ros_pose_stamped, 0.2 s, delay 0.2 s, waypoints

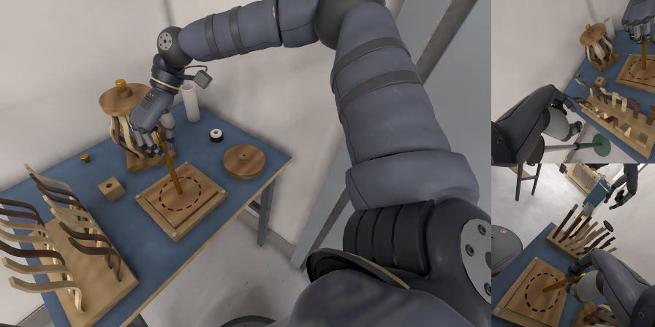R 530 -124 216, 0 0 -100, -16 99 0, 7, tips 15 33 124, 24 54 125, 7 56 125, -10 43 56, -22 42 51. L 489 211 311, 0 0 -100, -95 32 0, 11, tips 15 -29 124, 15 -65 125, 6 -44 74, -10 -40 66, -22 -39 60. Base. Camera 112 -49 569, 53 -42 -73, -62 -79 0
right_pose: {position: {x: 0.5305, y: -0.1241, z: 0.2162}, orientation: {x: 0.078, y: -0.997, z: 0.000, w: 0.002}}
right_gripper: {position: 0.0070}
right_thumb: {thumb_x: 0.0151, thumb_y: 0.0328, thumb_z: 0.1240}
right_index: {index_x: 0.0243, index_y: 0.0535, index_z: 0.1248}
right_middle: {middle_x: 0.0070, middle_y: 0.0562, middle_z: 0.1254}
right_ring: {ring_x: -0.0101, ring_y: 0.0426, ring_z: 0.0558}
right_little: {little_x: -0.0219, little_y: 0.0420, little_z: 0.0510}
left_pose: {position: {x: 0.4893, y: 0.2111, z: 0.3107}, orientation: {x: -0.581, y: 0.814, z: -0.001, w: 0.001}}
left_gripper: {position: 0.0107}
left_thumb: {thumb_x: 0.0148, thumb_y: -0.0287, thumb_z: 0.1240}
left_index: {index_x: 0.0152, index_y: -0.0650, index_z: 0.1254}
left_middle: {middle_x: 0.0062, middle_y: -0.0438, middle_z: 0.0743}
left_ring: {ring_x: -0.0097, ring_y: -0.0402, ring_z: 0.0658}
left_little: {little_x: -0.0216, little_y: -0.0390, little_z: 0.0598}
base: {forward: 0.0000, left: 0.0000, turn_left: 0.000}

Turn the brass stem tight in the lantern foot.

right_pose: {position: {x: 0.5315, y: -0.1258, z: 0.2166}, orientation: {x: 0.079, y: -0.997, z: 0.000, w: 0.000}}
right_gripper: {position: 0.0086}
right_thumb: {thumb_x: 0.0152, thumb_y: 0.0315, thumb_z: 0.1241}
right_index: {index_x: 0.0242, index_y: 0.0556, index_z: 0.1252}
right_middle: {middle_x: 0.0070, middle_y: 0.0574, middle_z: 0.1255}
right_ring: {ring_x: -0.0106, ring_y: 0.0421, ring_z: 0.0562}
right_little: {little_x: -0.0213, little_y: 0.0411, little_z: 0.0515}
left_pose: {position: {x: 0.4897, y: 0.2110, z: 0.3105}, orientation: {x: -0.581, y: 0.814, z: -0.001, w: 0.001}}
left_gripper: {position: 0.0108}
left_thumb: {thumb_x: 0.0148, thumb_y: -0.0286, thumb_z: 0.1240}
left_index: {index_x: 0.0149, index_y: -0.0658, index_z: 0.1249}
left_middle: {middle_x: 0.0060, middle_y: -0.0444, middle_z: 0.0742}
left_ring: {ring_x: -0.0097, ring_y: -0.0402, ring_z: 0.0653}
left_little: {little_x: -0.0214, little_y: -0.0391, little_z: 0.0603}
base: {forward: -0.0001, left: 0.0000, turn_left: 0.000}
